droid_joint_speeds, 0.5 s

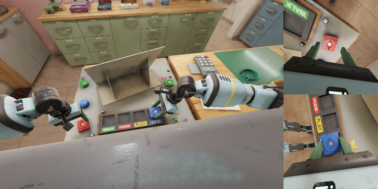R joints 68 53 -80 120 -102 58 -28, 353 -125 87, 0 50 -86, 100 0 0, 54. L joints 64 60 -72 123 -113 87 -102, 352 269 85, 1 -1 -100, -29 96 -1, 69. Torso joints 502. Base. Head -9 54. Camera 106 -11 597, 58 -9 -81, -16 -99 0

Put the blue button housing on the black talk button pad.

[-0.04, -0.03, -0.02, -0.01, -0.06, -0.03, 0.03, 0.60, 0.00, 0.00, 0.00, 0.00, 0.00, 0.00, 0.00, 0.37, 0.000, 0.000, 0.000, 0.000, 0.00, 0.00]
